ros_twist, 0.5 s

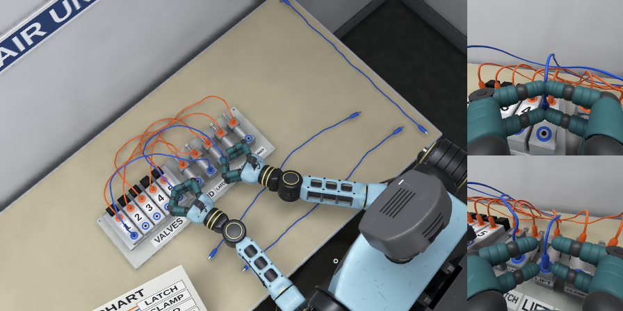R 569 -18 86, 97 19 -18, 19 -98 0, 14, tips 19 -15 109, 19 14 109, -19 15 109, -19 -14 109. L 609 153 111, 100 5 -4, 6 -100 2, 0, tips 19 6 109, 19 -6 109, -19 -7 107, -19 6 107. Base. Camera 130 343 1703, 24 -22 -94, -76 -64 -4

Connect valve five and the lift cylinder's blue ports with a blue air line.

right_twist: {linear: {x: -0.030, y: -0.006, z: 0.010}, angular: {x: 0.00, y: 0.00, z: 0.00}}
right_gripper: {position: 0.013}
right_thumb: {thumb_x: 0.000, thumb_y: 0.003, thumb_z: 0.000}
right_index: {index_x: 0.000, index_y: -0.002, index_z: 0.000}
right_middle: {middle_x: 0.000, middle_y: -0.002, middle_z: 0.000}
right_ring: {ring_x: 0.000, ring_y: 0.000, ring_z: 0.000}
left_twist: {linear: {x: -0.001, y: 0.000, z: 0.001}, angular: {x: 0.00, y: 0.00, z: 0.00}}
left_gripper: {position: 0.000}
left_thumb: {thumb_x: 0.000, thumb_y: 0.000, thumb_z: 0.000}
left_index: {index_x: 0.000, index_y: 0.000, index_z: 0.000}
left_middle: {middle_x: 0.000, middle_y: 0.000, middle_z: 0.000}
left_ring: {ring_x: 0.000, ring_y: 0.000, ring_z: 0.000}
cmd_vel: {linear: {x: 0.000, y: 0.000}, angular: {z: 0.000}}
